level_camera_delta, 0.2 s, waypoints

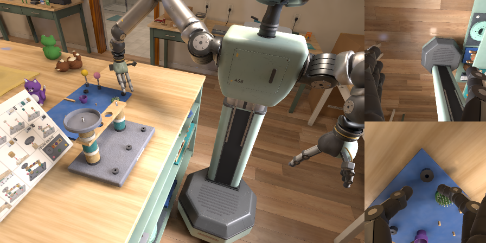R -309 680 1156, 0 100 0, 54 0 -84, 38, tips 0 -29 145, 23 100 132, 0 27 147, -23 102 129. L 454 519 439, 0 100 0, -94 0 33, 126, tips 0 76 145, 23 -74 147, 0 -74 147, -23 -74 147. Base. Camera 1611, 4 63 78, 100 -7 0

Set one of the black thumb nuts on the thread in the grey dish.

R502516498500500500501t500500500i500504496m500500500r500500500 L500500500 B500500500
